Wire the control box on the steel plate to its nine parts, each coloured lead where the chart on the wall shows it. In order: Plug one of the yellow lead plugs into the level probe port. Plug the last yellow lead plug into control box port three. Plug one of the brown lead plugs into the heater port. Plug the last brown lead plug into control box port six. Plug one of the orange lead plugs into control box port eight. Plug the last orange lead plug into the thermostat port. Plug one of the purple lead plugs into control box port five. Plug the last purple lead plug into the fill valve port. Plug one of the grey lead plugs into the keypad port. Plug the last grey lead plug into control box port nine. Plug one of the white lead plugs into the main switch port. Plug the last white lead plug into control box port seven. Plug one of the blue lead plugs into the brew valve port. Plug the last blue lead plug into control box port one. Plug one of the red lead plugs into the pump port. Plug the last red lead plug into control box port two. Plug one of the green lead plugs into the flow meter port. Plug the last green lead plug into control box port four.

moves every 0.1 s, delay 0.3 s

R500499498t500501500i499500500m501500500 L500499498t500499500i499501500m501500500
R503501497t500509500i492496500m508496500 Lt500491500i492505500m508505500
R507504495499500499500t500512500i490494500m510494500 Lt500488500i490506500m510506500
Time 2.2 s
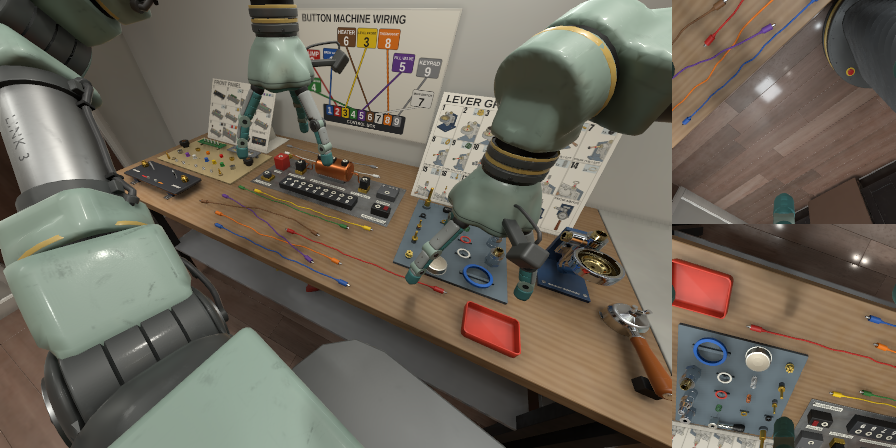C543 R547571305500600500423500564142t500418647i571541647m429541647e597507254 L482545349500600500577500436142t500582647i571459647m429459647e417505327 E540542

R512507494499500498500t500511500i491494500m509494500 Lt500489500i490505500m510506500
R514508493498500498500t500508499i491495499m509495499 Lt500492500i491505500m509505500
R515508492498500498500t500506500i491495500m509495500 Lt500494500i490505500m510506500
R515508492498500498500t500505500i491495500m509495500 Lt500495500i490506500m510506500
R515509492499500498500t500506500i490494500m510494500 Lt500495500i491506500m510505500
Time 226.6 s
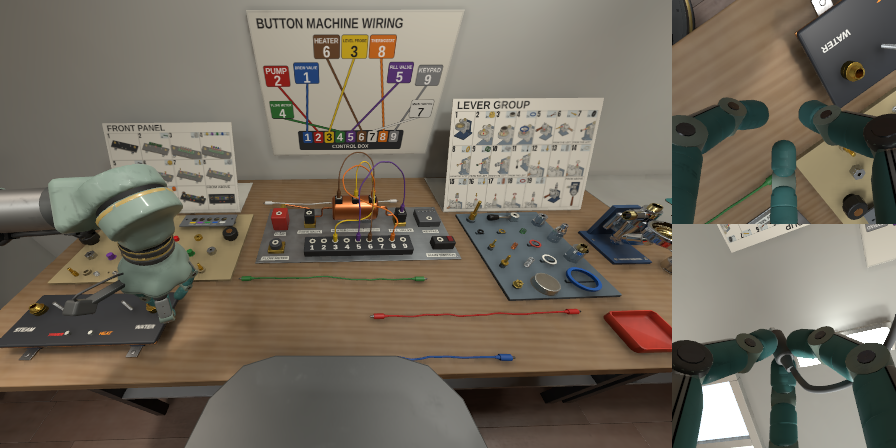C543 R652494283504530595434430525009t500486646i510505646m490506646e646546226 L424600305470596500404470500025t500520647i517490647m482490647e374543287 E500542

R475501524497490504500t500509496i487494493m512493493
Rt500510495i486493491m514493492
R496498502t500511494i484492490m515492491
Rt500507497i489494494m511494495
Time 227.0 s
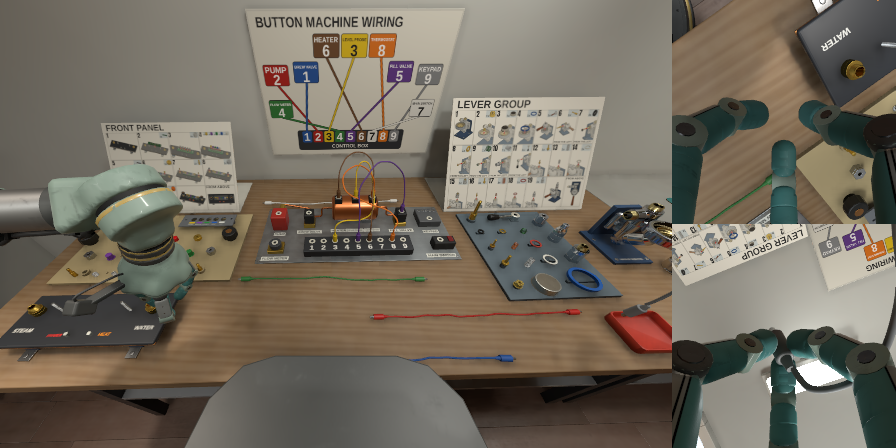C543 R640499299485536592436426518009t500486646i510505646m490506646e646546228 L424600305470596500404470500025t500520647i517490647m482490647e374543286 E500542

R499498499501500500500
hold
hold
hold
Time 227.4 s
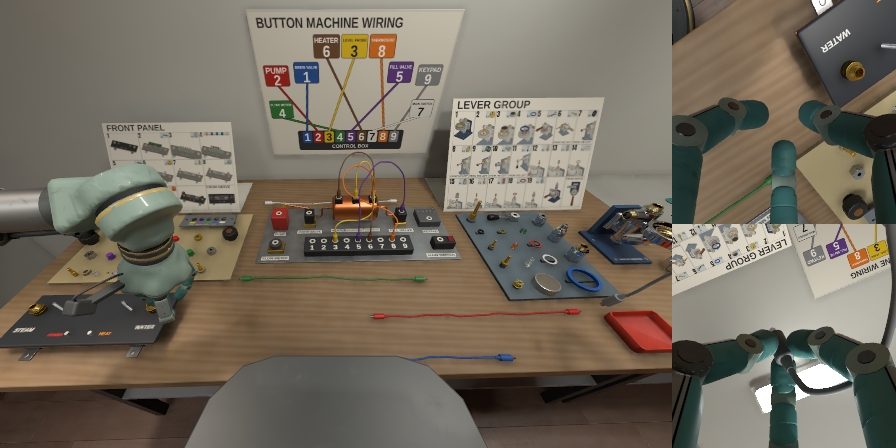C543 R637499302480536591436424516008t500487645i510505646m490505646e646544227 L424600305470596500404470500025t500520647i517490647m482490647e374543287 E500542

Rt500507497i489495495m509495495
hold
Ri490496495
R497500500500499500500t500506497m508496495
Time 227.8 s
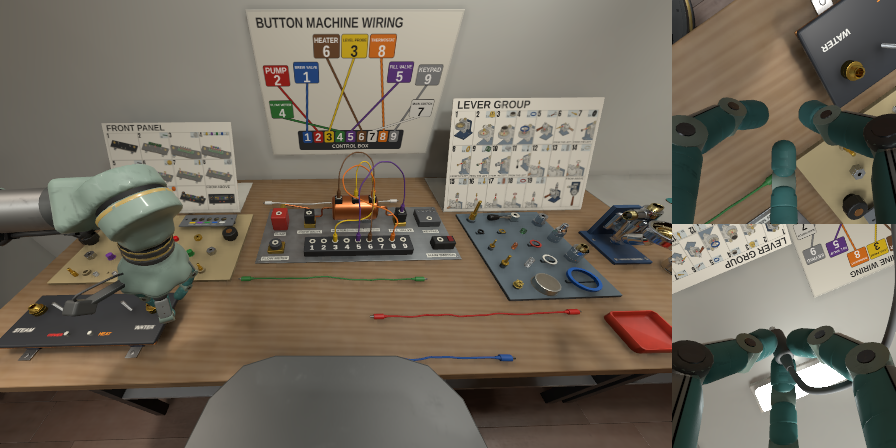C543 R637499302480536591436424515008t500486646i511505646m490505646e646544228 L424600305470596500404470500025t500520647i517490647m482490647e374543287 E500542

R490503508501495503500m508496496
R480505518501489506500t500506498i491496496
R467503527501484507500m508496496
R458497531501483505500
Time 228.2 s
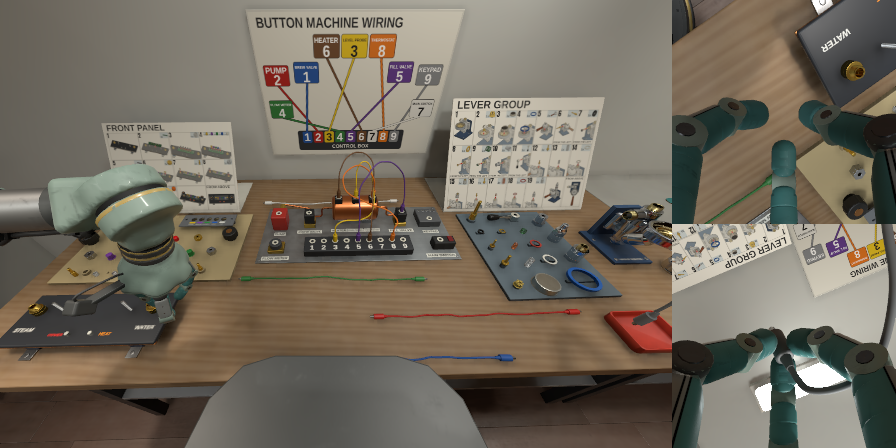C543 R637499302479535591436424515009t500486646i510505647m490505646e646545229 L424600305470596500404470500025t500520647i517490647m482490647e374543287 E500542

R450488528501483502500
R445480524501484499500
R442475519502486496500
R444474516502487495500t500505498i492497496m507497497
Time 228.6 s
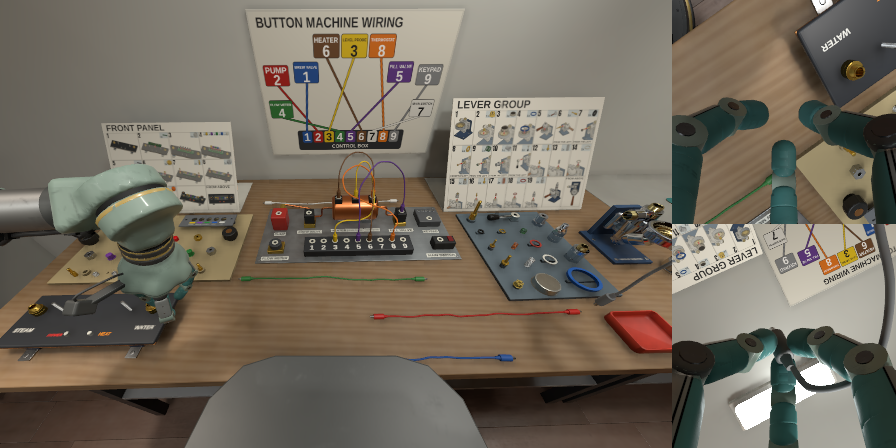C543 R627500310463533587440420505009t500486647i511505647m489506646e645541227 L424600305470596500404470500025t500520647i517490647m482490647e373543286 E500542

R459481510502491496500t500504498i493497496m506497497
R477489505i494497497m505497498
Rt500503499
Ri494498498m505498498
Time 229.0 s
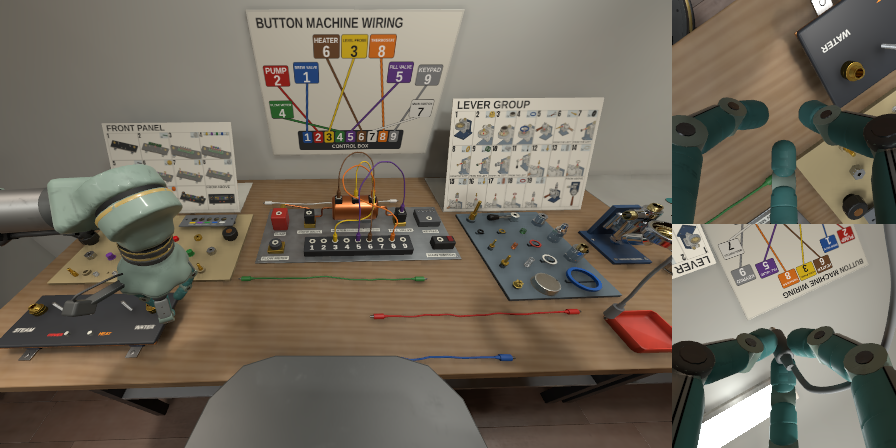C543 R611494317452534581437423495009t500486647i510505647m489506646e642528224 L424600305470596500404470500025t500520647i517490647m482490647e374543287 E500542

hold
hold
Ri495498498m504498499
Rt500502499i496498498
